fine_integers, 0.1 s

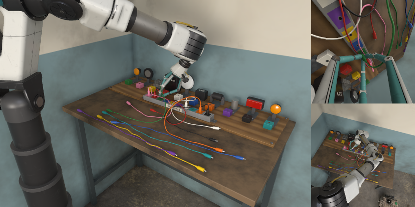R 574 -377 65, 6 54 -84, -5 84 53, 7, tips 0 -10 198, 10 6 199, -8 4 198. Base. Camera -589 -516 608, 88 13 -46, 14 -99 -1
57429,-37659,6458,-419,29455,8567,727,0,-977,19794,1014,585,19879,-759,409,19824,0,0,0

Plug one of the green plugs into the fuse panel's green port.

57070,-37376,6339,-414,29452,8559,924,0,443,19241,-1179,-646,18881,1248,-687,18922,3,10,1
